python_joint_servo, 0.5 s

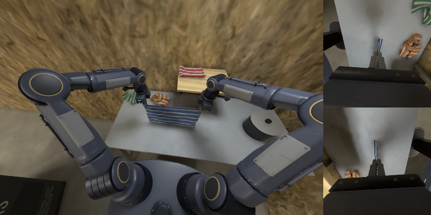R joints 16 31 35 97 -38 65 -57, 477 -172 251, 3 5 -100, -100 -1 -3, 2. L joints 21 32 41 98 -42 66 -54, 474 179 251, 4 -5 -100, 100 0 4, 2. Torso joints 584. Base. Head 8 52. Camera 48 11 791, 61 9 -79, 14 -99 0
right.servo_j([0.287, 0.543, 0.606, 1.694, -0.664, 1.134, -0.995])
right.gripper.move(0.002)
left.servo_j([0.370, 0.555, 0.708, 1.709, -0.724, 1.158, -0.951])
left.gripper.move(0.002)
torso.move(0.584)
base.move(0.000, 0.000, 0.000)
head.move(0.140, 0.907)

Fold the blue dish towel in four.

right.servo_j([0.323, 0.478, 0.577, 1.943, -0.719, 0.922, -0.904])
right.gripper.move(0.000)
left.servo_j([0.416, 0.490, 0.681, 1.957, -0.781, 0.948, -0.858])
left.gripper.move(0.000)
head.move(0.138, 0.907)
